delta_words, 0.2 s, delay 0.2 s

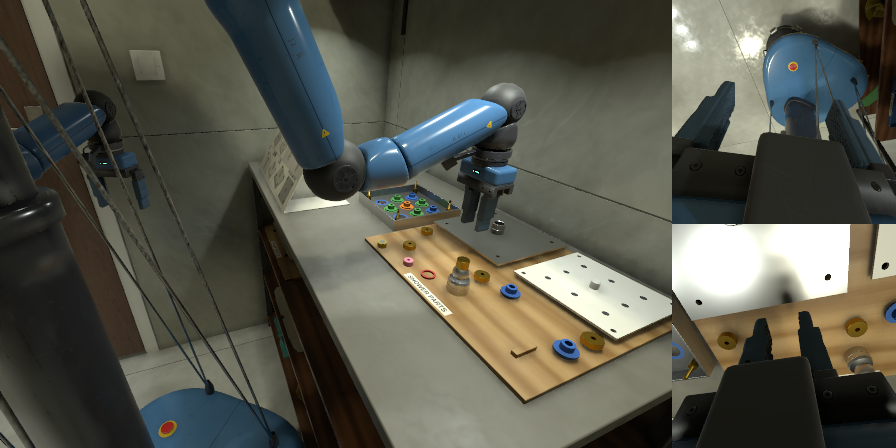R 289 297 599, 0 100 1, 38 1 -93, 30. L -527 331 752, 0 100 0, 100 0 -9, 94. Base. Camera 377, 1 46 89, 100 -1 0

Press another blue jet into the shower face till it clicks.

R right 13 near 102 tipaway 0 L right 0 B500500500
